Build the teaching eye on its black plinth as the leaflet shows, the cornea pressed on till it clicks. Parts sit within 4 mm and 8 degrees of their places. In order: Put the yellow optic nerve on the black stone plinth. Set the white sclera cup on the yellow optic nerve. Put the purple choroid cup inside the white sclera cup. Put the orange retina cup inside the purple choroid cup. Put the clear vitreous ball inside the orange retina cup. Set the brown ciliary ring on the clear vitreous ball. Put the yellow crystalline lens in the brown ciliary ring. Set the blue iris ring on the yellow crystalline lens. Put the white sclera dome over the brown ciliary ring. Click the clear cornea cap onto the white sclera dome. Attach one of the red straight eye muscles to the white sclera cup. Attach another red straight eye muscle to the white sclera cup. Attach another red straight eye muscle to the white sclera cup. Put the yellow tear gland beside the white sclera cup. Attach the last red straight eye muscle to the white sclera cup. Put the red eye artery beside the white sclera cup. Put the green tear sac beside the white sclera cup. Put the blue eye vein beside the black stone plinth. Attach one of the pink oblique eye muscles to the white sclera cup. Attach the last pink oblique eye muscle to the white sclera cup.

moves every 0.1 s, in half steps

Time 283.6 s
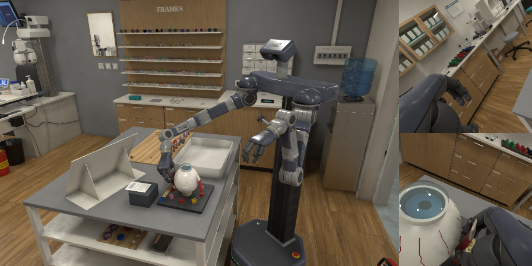C522 R461690551529595490469500405014t515530625i524557625m506561625r490543557l478541552e504635639 L550631492468592479574538556038t515480624i524427625m506427625r490460566l479461560e606668521

R503496504
hold
hold
hold
R504498502500498504500
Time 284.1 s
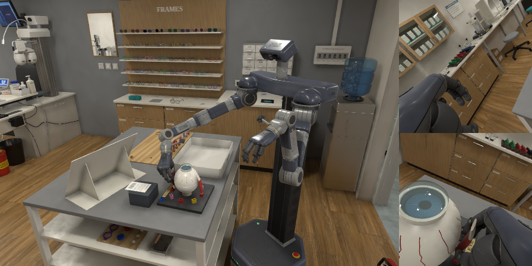C522 R461689551529595491469500405014t515530625i524557625m506561625r490542558l478541553e504635639 L550631492468592479574538556038t515480624i524427625m506427625r490460566l479461560e606668521

R503498504504496511500
R502500505504494515500e496492509
R503498504503494517500
R502498505504494515500
R502500505504494515500
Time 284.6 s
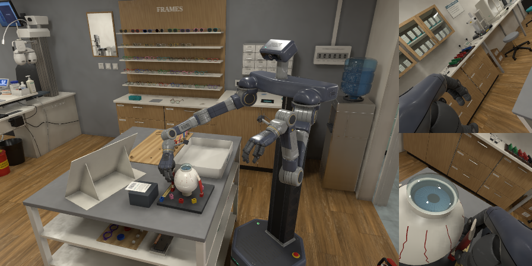C522 R461690552517598495473500404014t515530625i524557625m506561625r490542558l478541553e503634642 L550631492468592479574538556038t515480624i524427625m506427625r490460566l479461560e606668521

R501502503503496512500
R501504503
R503504504
R504504502
R502502501
